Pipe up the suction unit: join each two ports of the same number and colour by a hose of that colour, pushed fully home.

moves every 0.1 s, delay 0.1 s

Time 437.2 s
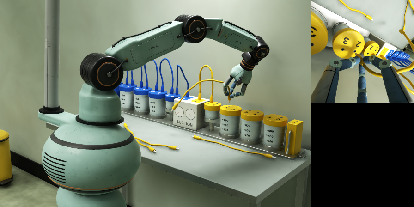C515 R583618718465587535439451562008t500486644i510505645m490505645e531541657

R499506501
R500506504
R500505505
R500505505
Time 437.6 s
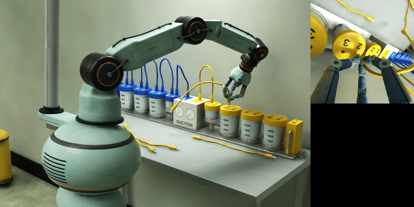C515 R582621719465588533439452563008t500486644i510505645m490505645e531543658

R500505505
R500505504
R500502503
hold
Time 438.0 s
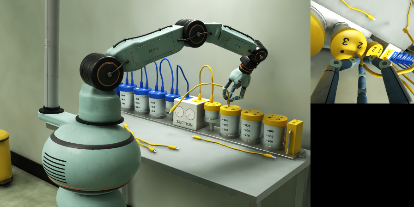C515 R582622721465588533439452563008t500486644i510505645m490505645e531546659

hold
hold
hold
hold
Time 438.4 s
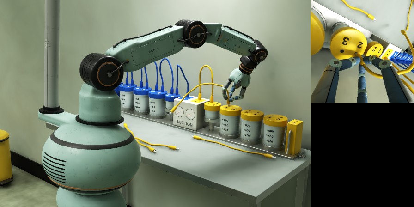C515 R582622721465588533439452563008t500486644i510505645m490505645e531546659

hold
hold
hold
hold
